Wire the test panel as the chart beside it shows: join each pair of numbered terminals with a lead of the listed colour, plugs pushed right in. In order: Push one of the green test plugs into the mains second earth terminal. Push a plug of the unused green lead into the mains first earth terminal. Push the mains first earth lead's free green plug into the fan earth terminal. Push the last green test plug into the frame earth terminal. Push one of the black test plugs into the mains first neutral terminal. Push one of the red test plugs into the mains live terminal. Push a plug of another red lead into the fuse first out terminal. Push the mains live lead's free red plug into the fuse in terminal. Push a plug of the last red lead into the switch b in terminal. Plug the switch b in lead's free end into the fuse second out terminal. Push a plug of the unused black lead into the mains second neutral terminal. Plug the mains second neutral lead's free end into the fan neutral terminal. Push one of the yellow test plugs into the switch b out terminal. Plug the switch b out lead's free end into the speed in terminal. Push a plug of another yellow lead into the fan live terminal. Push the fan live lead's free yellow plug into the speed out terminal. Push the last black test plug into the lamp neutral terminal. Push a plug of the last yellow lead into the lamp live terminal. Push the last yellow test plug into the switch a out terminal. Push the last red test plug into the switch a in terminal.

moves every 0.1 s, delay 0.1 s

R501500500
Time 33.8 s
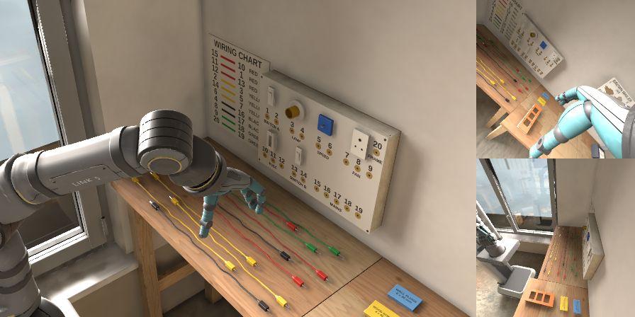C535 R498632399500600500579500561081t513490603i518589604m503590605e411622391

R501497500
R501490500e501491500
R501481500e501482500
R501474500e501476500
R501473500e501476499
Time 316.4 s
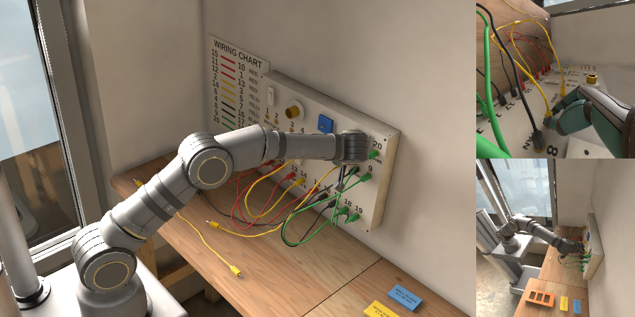C535 R565682508551574543436500577000t517531604i514549606m505538552e487636444

hold
R503502502t499514495i502483494
R499502500500500500500t499500500i500499500
R499502500t500499500i500501500
Rt500499500i500501500
Rt501499499i500502499
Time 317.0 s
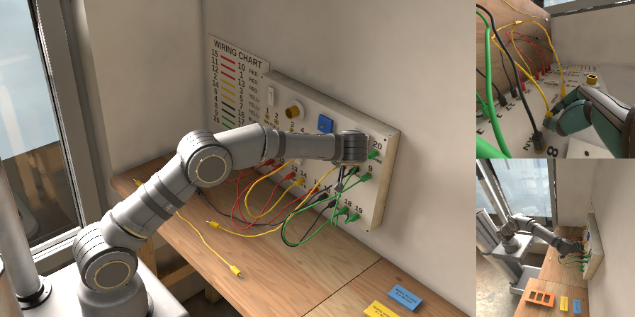C535 R565683508552574543436500577003t516529604i514550607m505538552e486634444

R499500500t501498500i500503500
R494496497t499494500i499507499m500499504
R486492493t497493500i499505499
R475488489t497495500i499502499m500499507
R465486487500500501500t497499501m500500504
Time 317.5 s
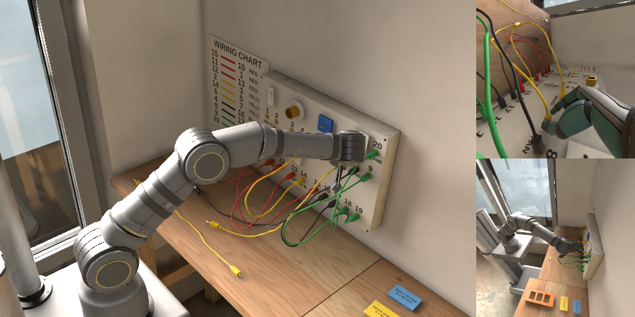C535 R563682507552574543436500577010t516524604i513556606m505537555e484632443

R454485487500502506500m500501503
R447487487499506512500t499502500m500500502
R446491489498509519500m500500502
R450496491498511523500t500501500
R456501494498512526500m500500502
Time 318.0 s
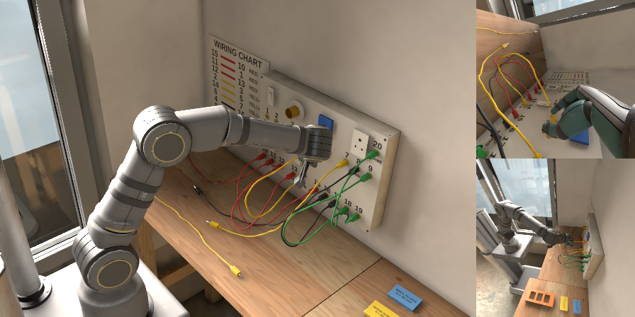C535 R541676501545580540442492581011t513523604i513556605m505537560e467617437

R461505496498513527500
R465508497498513527500
R468510498498513526500
R470513498498513526500
R472516499498513526500
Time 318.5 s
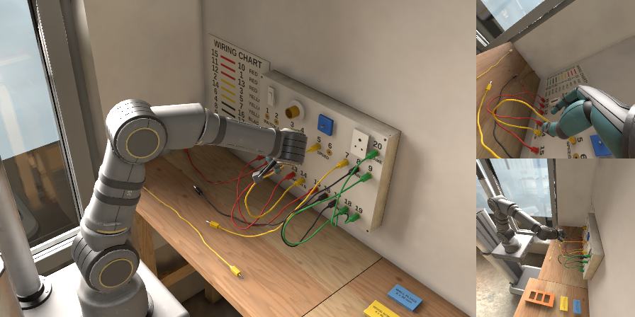C535 R521679499515594531467475591010t513523605i513556605m506537562e458613434

R474519500498513526500
R477520501498513525500
R478523501498513525500
R480525501498513525500
R481527501498513526500
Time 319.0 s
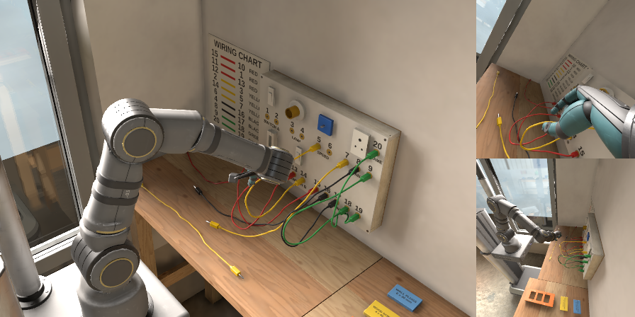C535 R508688499482594529500470595010t513523605i513556605m506537562e458613434

R482529502498513526500
R483532502498513525500
R485534503498514525500
R487537503497514525500
R488541504497514525500
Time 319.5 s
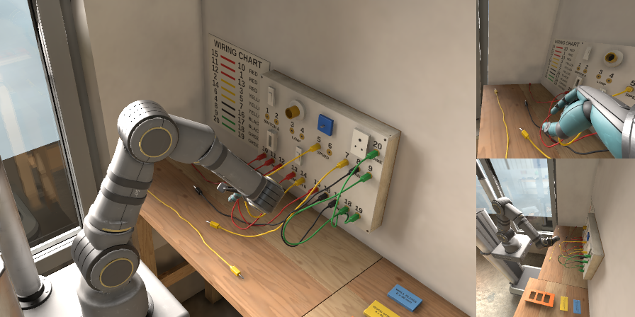C535 R498702501452581534531479593010t513523605i513556605m506537562e464616438

R491548505498513525500
R494552506498512523500
R498551506498508516500
R501546506499504508500
R504536505500502502500
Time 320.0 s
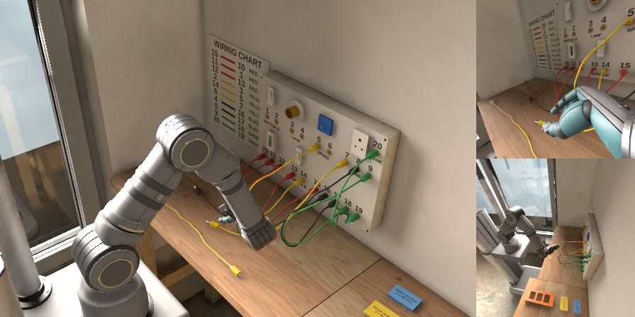C535 R493723504432560543553499585010t513523605i513556605m506537562e479629447

R504526504
R502514502
hold
R501501500
hold
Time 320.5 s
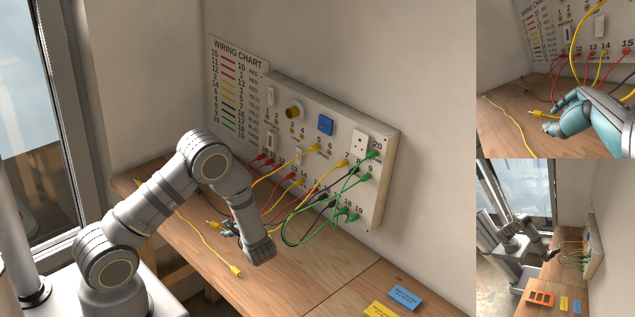C535 R495734505432558544554500584010t513523605i513556605m506537562e485638450

hold
R496500505
R491501511
R487503517500501500500
R486505521
R486507524500502500500
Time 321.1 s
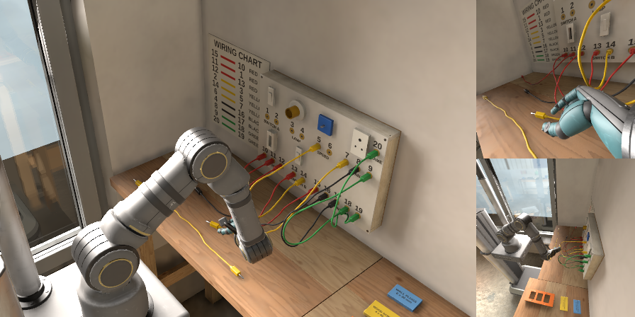C535 R492735509432559544555500584010t513523605i513556605m506537562e485638452

R487509525
R490513524500502499500
R494517521
R498519515
R501518509
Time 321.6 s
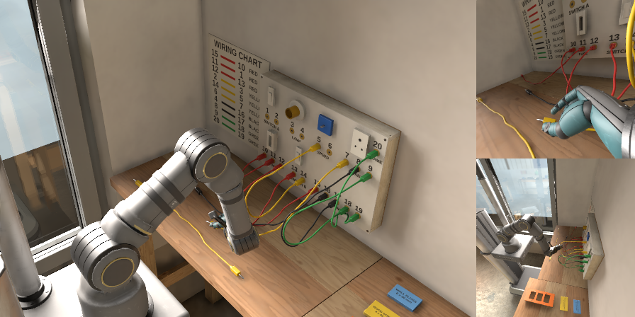C535 R487741520434559546557500582010t513523605i513556605m506537562e484642457

R502514504
R503510501
R502506500
hold
hold
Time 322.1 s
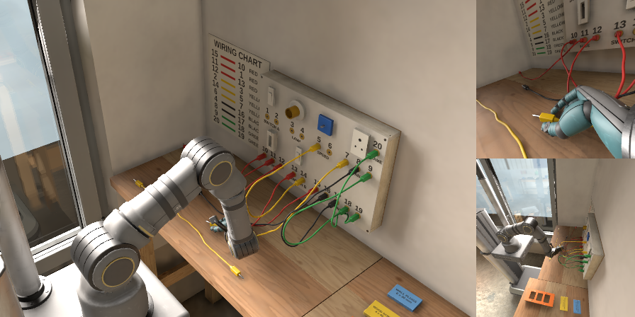C535 R487747523434559546557499582011t514523605i513555605m506537562e486648459

Rt498504499i499499500
Rt498506499i500496500
hold
Ri500496500
Rt499503500i500495500
Rt499503500i500495500
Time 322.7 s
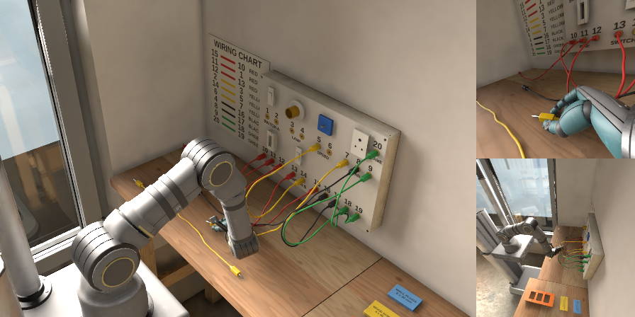C535 R488747523434559547557499582005t514527604i513553606m506537562e486648459

Ri500494500
Rt499504500i500493499
Rt499503499i500493498
Rt500512496i502485494m500500498
Rt501519493i504478491m500500497
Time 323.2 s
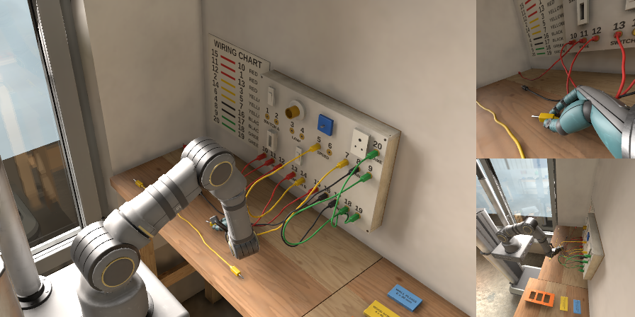C535 R488746523434559547557499582002t514529605i513551606m506537562e486648459

Rt501521491i504477490
R499501498m500500497
R498494497m500500497
R496485494t501520492
R494475488t501517494i503481492m500500497
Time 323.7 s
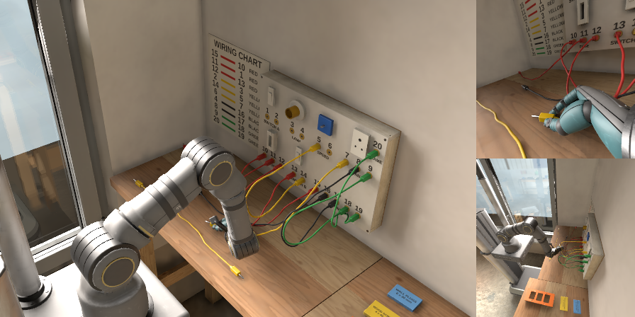C535 R487746522434559546557499582000t514530604i514549606m506537558e486648459

R492469480t500511496i502487495
R494462473501500497500t500510497i501489496m500500498
R498455469502501493500t501512496i502487495m500500498
R506449467502502488500t501514495i502485494m500500498
R512446468501503484500t501517494i503483493m500501498
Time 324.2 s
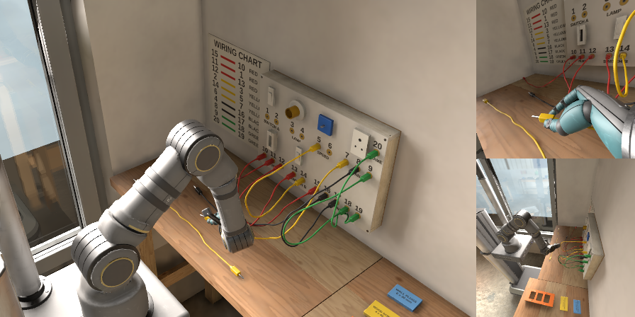C535 R485731513437561547558496582001t513529605i513549606m506537555e480632451

R518445472499503480500t501519493i503481492
R522445475497504476500t502521492i504480491
R526445479495505475500t502521491i504479490
R529447482493506476500
R532450485492508479500
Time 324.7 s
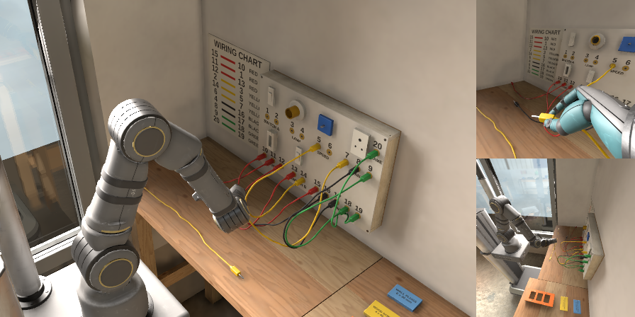C535 R494706500464580548558479578001t513530604i513548606m506538553e457613434

R535455488494511482500t501515495i503484494
R533463490499516487500t501510497i502489496
R530472491506521492500
R526481493510523496500t501511497i501488496
R523487494513524499500i502489496
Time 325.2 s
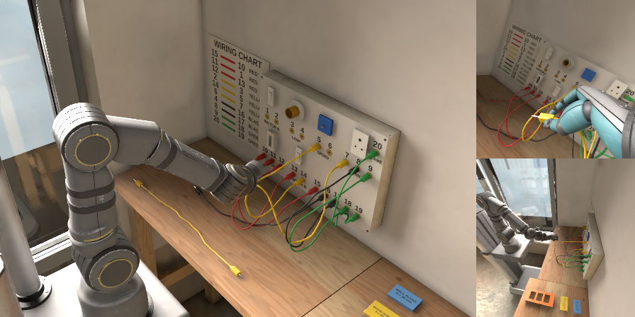C535 R509687494496588548567467566002t513529605i514549606m506538553e440609423

R521491496514523502500t501513496i502487496
R520493497514523504500t501511496i502489496
R520495499514523505500
R519496501514523506500
R518497502514523507500
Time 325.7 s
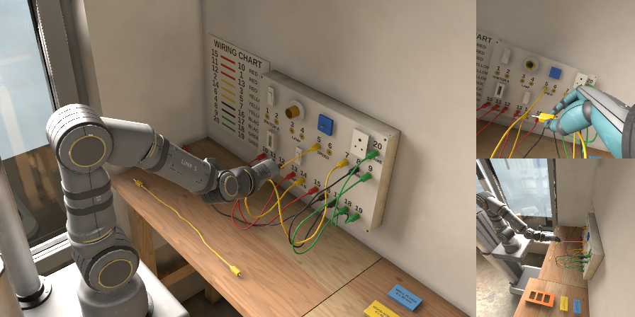C535 R519682493514577562585459533002t513529605i514549606m506538553e439609422

R517497504514523508500
R517499505513524509500
R517499507513524509500
R517500509512523510500
R516500510511523510500
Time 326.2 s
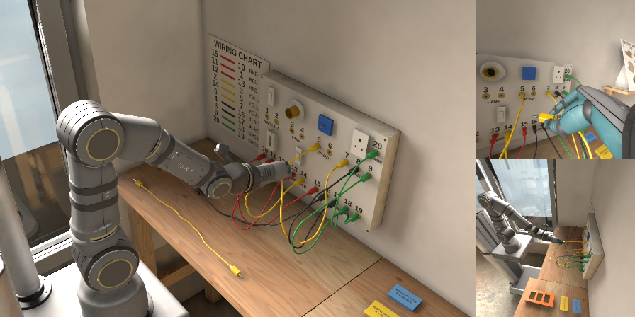C535 R528680495532564570594469486002t513529605i514548606m506538553e443610427

R517500512510524511500
R517500514509524511500
R519501517508525511500
R520502520507525510500
R521503522505524509500t501513496i502487496
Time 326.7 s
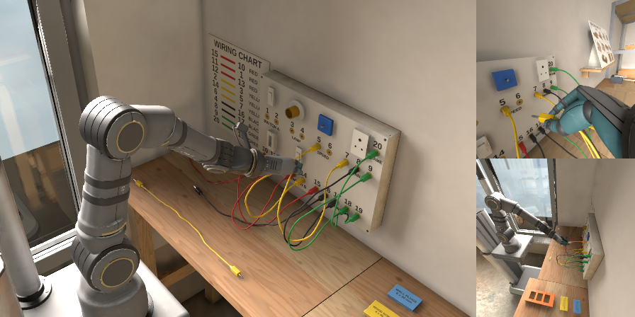C535 R537680501547560565585489448002t513529605i514548606m506538553e451612434

R521504523504522507500t501515495i502485495
R521505523502518504500t501517494i502483493
R521505522501513501500t502519493i503481492
R519504518500507500500t502521492i504480491
R516502512t502522491i504479490
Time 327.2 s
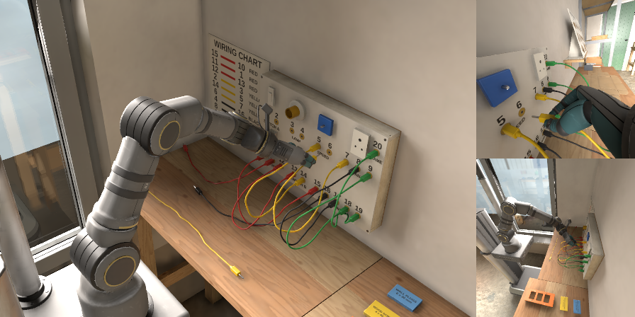C535 R547682511560562550564500423001t513529604i513548606m506538553e464620448

R509501506
Rt502515495i503485494
Rt501510497i501490496
hold
Rt501511497
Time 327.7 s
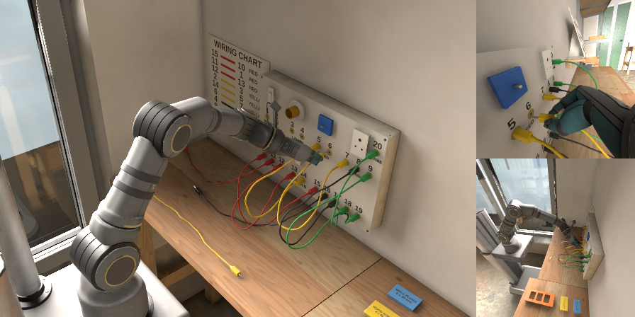C535 R551683515562562549562500422001t513529605i515548606m506538553e467623451

hold
hold
hold
hold
hold
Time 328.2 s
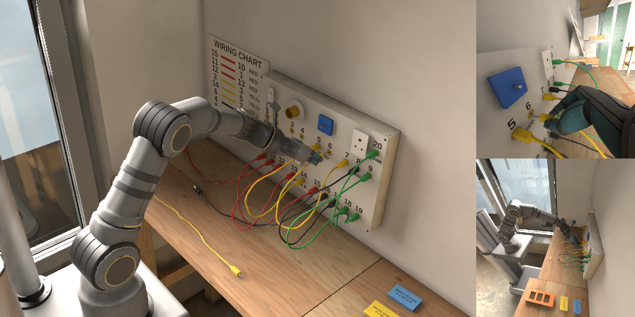C535 R551683515562562549562500422002t513529605i513549606m506538553e467623451

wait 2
R501500499
R502500498
R503500497
R503500498
R503500500
R503500501
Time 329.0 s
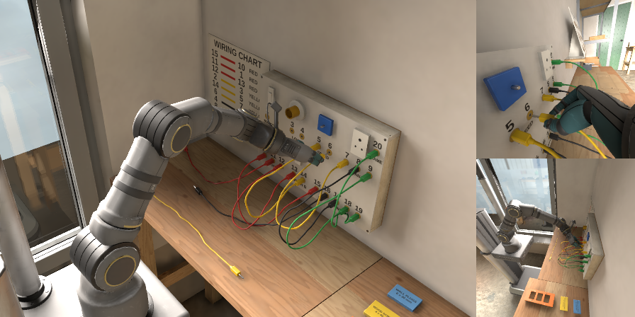C535 R551683514562562549562500422002t513529605i513549606m506538553e467623451

R504499502
R504499502
R504500503
R504500503
hold
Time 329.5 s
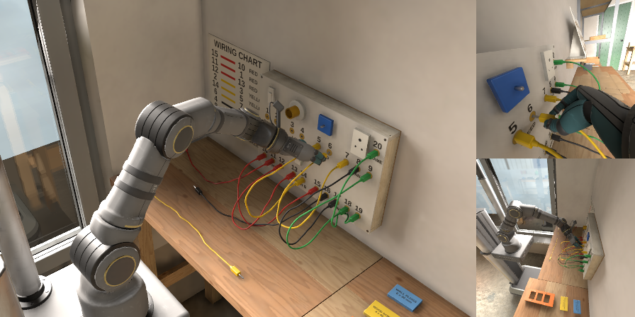C535 R553683515562562549562500422002t513529605i513549606m506538553e468624452

hold
Rt502514495i502488496
Rt502516495i502486495
Rt503517494i503484494
R502500500t503521491i504479491
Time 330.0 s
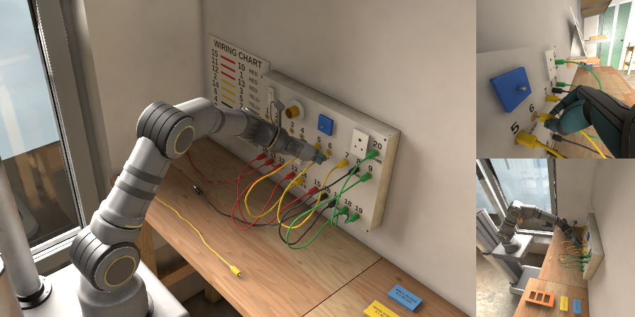C535 R553683516562562549562500422001t512530605i513549606m506538553e469624452

R502500501t504528486i506471485
R503500503500501501500t504529485i505471484
R504499505i506471484
R505499507500501501500i506470484
R506500508
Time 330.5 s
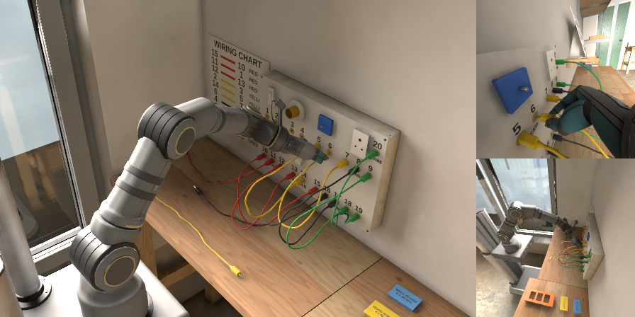C535 R554683516562562548561500421000t511531604i513549606m506538553e469625453

R507501508
R508500507500500500500
R509501508
R509501509
R509501509
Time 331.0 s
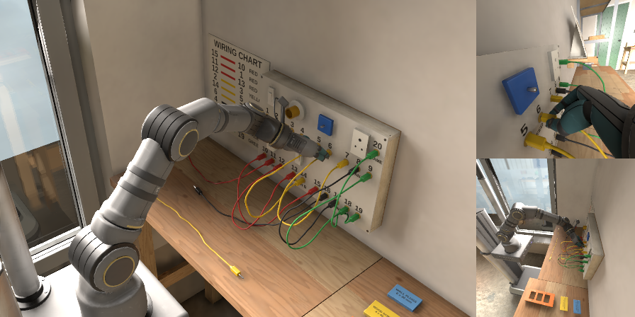C535 R555683518562563547561500420000t510531604i513549606m506538553e471627454

Rt507527486i506470484
hold
Rt507527487
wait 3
R503502501t504516494i503482493
R501502498500500500500t500502500i500498500
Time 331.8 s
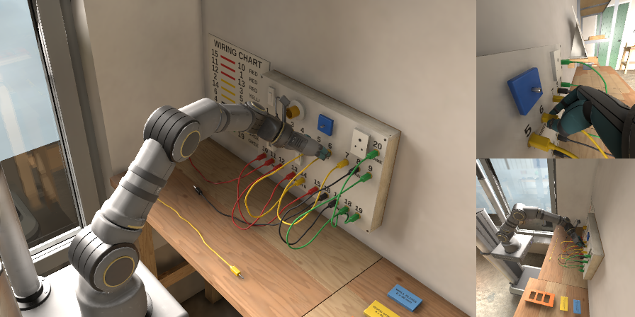C535 R556682519562563547560500420000t509532603i513549606m506538553e471628455

R501502498t500499500i500501500
Rt500499500i500502500
Rt500499499i500502499
R500499499t500499499i500503499
R495495496t501494500i499506500m500500502
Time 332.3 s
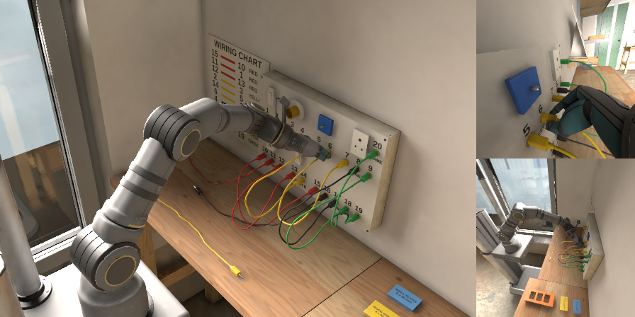C535 R556683519562563547560500420003t509529604i513551606m506538553e471627455

R487491493t503494500i499504500m500500504
R476487491i500502500m500499504
R465485491501498499500t503499501m500499506
R454487495501492497500
R447491500502485494500m499501503
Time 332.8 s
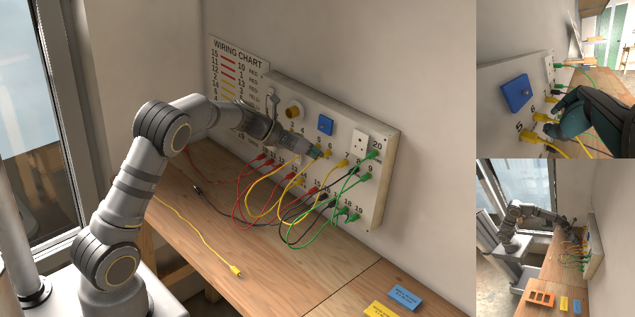C535 R548679516562562548561500421011t511522604i513556606m506537557e466622451

R447497506502479493500m500500502
R450503511501475492500m500500502
R456508514500474492500
R458512516499473492500
R461516517498473493500
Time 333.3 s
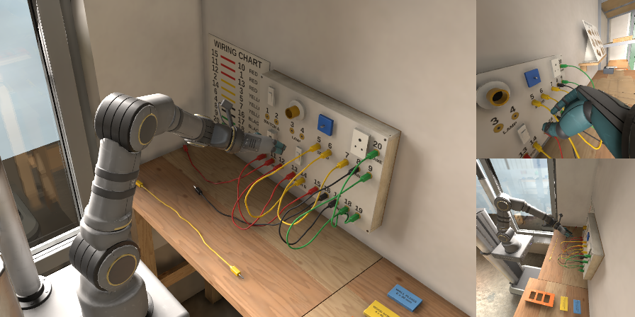C535 R524677520550554568583493445010t512523605i513556606m506537562e453614441

R462520519497472494500
R464523520496472496500
R465527521495472499500
R466530522494473501500
R467534522494473503500
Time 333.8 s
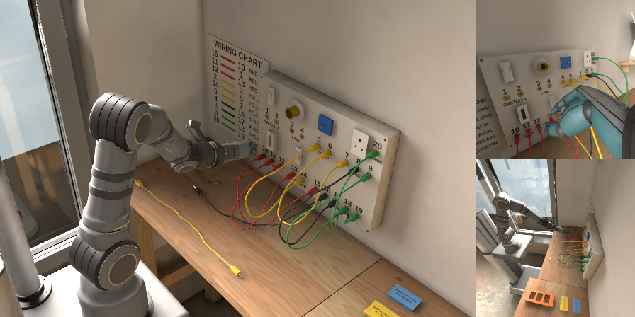C535 R506686529524554581597483482010t512523605i513556606m506537562e452613441

R469538522495472505500
R471542522495472507500
R474547522497473508500
R476551521498474509500
R480555520500478508500
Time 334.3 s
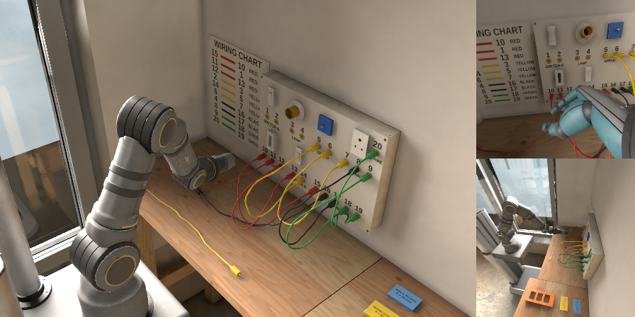C535 R489706541480562576595492531010t512523605i513556606m506537562e463620449

R484556519500482506500
R489552516501489504500
R494544513
R497534509
R498525506
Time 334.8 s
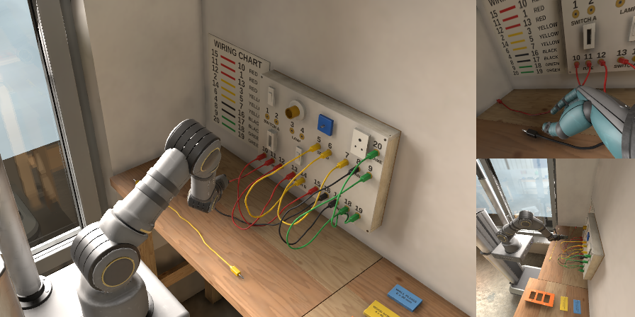C535 R480731549456559568584500554010t512523605i513556606m506537562e480639459

R500514503
hold
R501500500
hold
hold
R497502506
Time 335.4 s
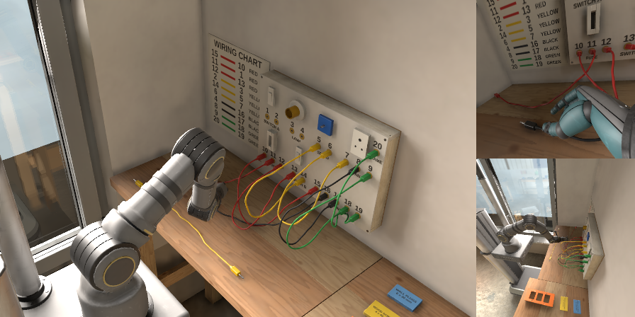C535 R480738551457559568584500554010t512523605i513556606m506537562e482645463

R493506512
R488510517500501500500
R487513519
R488515517
R491516514500501500500
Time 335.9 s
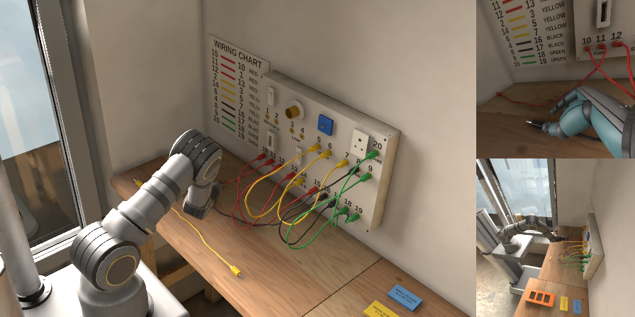C535 R476741556457559569585500553010t512523605i513556606m506537562e480650468

R495513509
R497510505
R499505502
hold
hold
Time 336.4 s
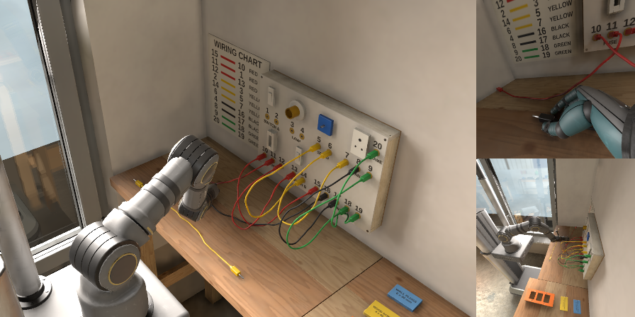C535 R473746561458559569585500552010t513523605i513556606m506537562e478655472

hold
Rt499504500i500496500
Rt499506500i500494500
hold
Rt499507499i500493499
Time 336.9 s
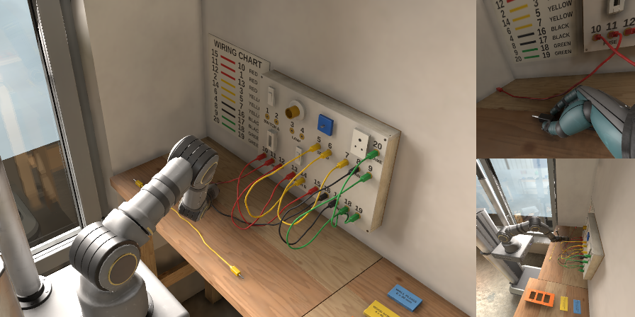C535 R473746561458559569585500552009t514524605i513555606m506537562e478655472

Rt499506499i501493499
Rt499502499i500496499
Rt499509497i501491497m500500499
Rt500516494i502484493m500500497
R500500498t501521491i504479491
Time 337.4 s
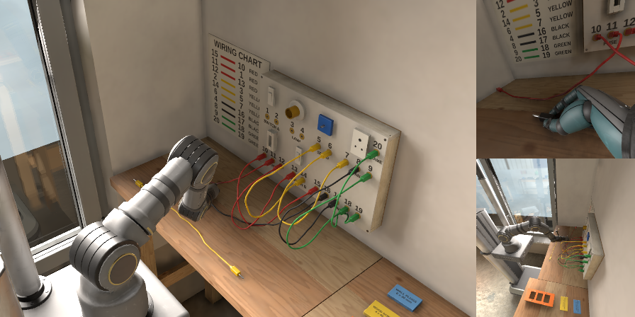C535 R473746561458558569585500552002t514529605i513550606m506537562e478656472

R499494495i504480491m500500497
R497487489m500500497
R495482479t501517494i503483493
R492482468499501499500t500511496i502489496m500500497
R490481457498505497500t501510497i502490497
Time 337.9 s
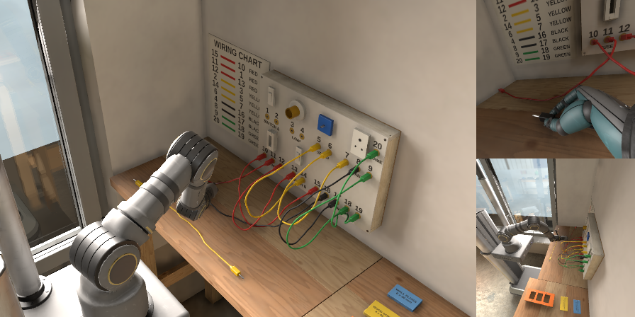C535 R472743557458559569585500552000t514530604i513549605m506537557e478651470

R490481449496510494500t501512496i502488496m500500498
R491479446493515490500t501514495i502485494m500500498
R493478447490519487500t502517494i503483493m500500498
R495477452489521486500t502518493i504482492
R497476458488522486500t502520491i504480491m500501498
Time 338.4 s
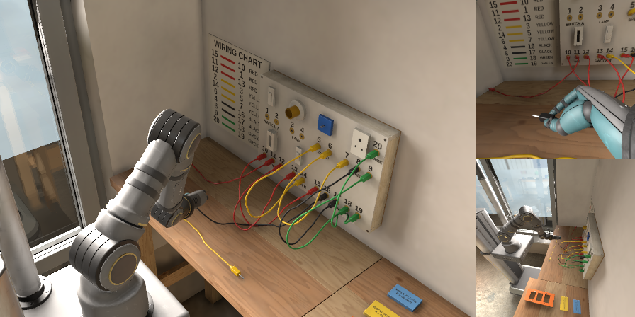C535 R468734535477568570593493537001t513530604i513549605m506537554e468634464

R500474463487522487500t502520492
R502471466487522487500t505519492
R506467468487522488500t508519492
R510462471486522489500
R517455474487519492500
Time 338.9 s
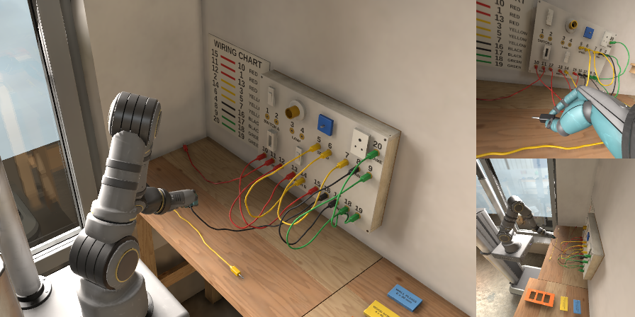C535 R470722517516581556597477506001t512530604i513549605m506538552e453620457

R524450478489516494500
R532447483495512497500t501520492i504481492
R538448489501510499500
R543452495509511499500t499517493i503484493
R546457501516513499500t498510497i502489496
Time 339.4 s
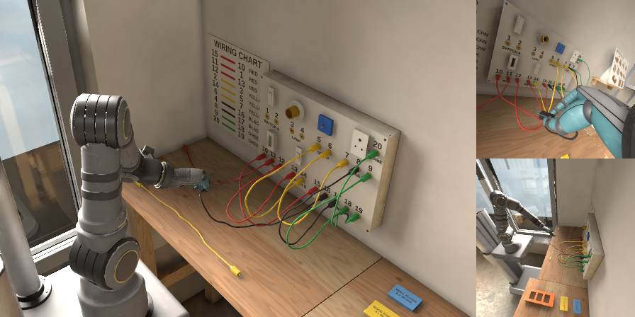C535 R482699507534586539594469486000t517531604i513549605m506538552e443611436

R548465507520514500500t498509497i502490496
R548473512523514502500t498511496i502487495
R547480516523515504500t499514495i502486495
R547485520522517505500t500516494i503484494
R547490525519519505500t500518493i503482492
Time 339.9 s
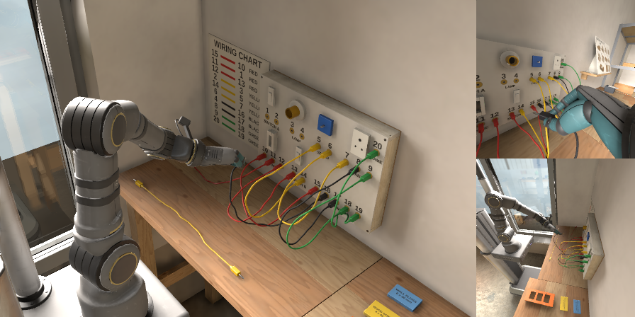C535 R504683511543572555588480457001t515530604i513549605m506538552e443610433

R546495530516521505500t501520492i504480491
R544500534512521504500
R541504536508520503500
R535506532504516501500t500520492
R528507527501511500500
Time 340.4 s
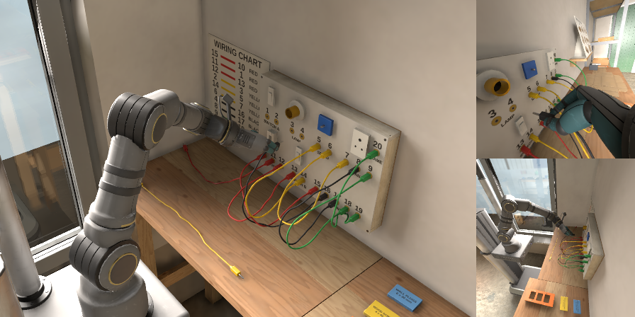C535 R525681525557562554570499428000t515530604i513549605m506538552e459619450

R521505519
R516503514
hold
R504500503t500514495i503486494
R501499500t499509497i501491497
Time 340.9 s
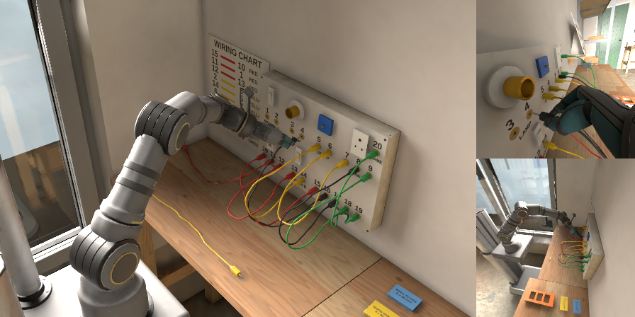C535 R535683533562562549562500422000t514530604i513549605m506538552e466628461

hold
Ri501490497
Rt500509497
hold
R500500500
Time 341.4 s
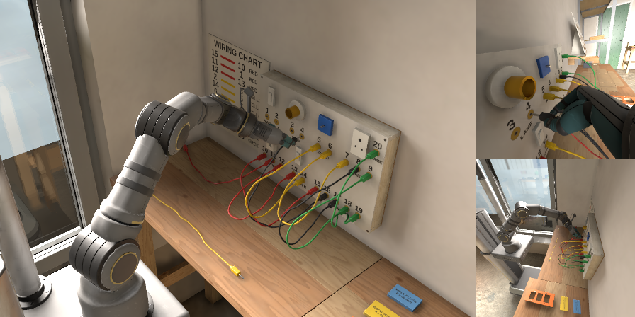C535 R535683534562561549562500422001t513530604i513550606m506538552e466628461

R501501500
R502501501
R503501502
R504500502
R504500502
R504499502
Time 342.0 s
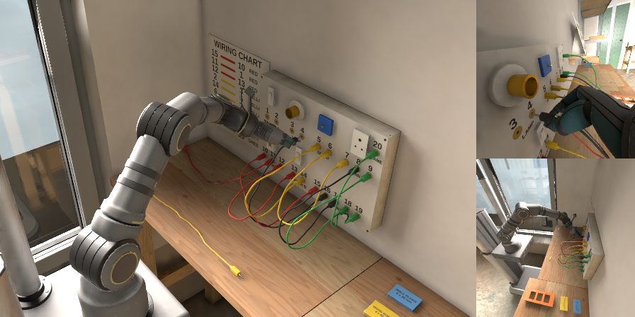C535 R536683534562561549563500422001t513530604i513550606m506538552e466629461

R504500502
hold
hold
R501499500i502488496
Ri502489496
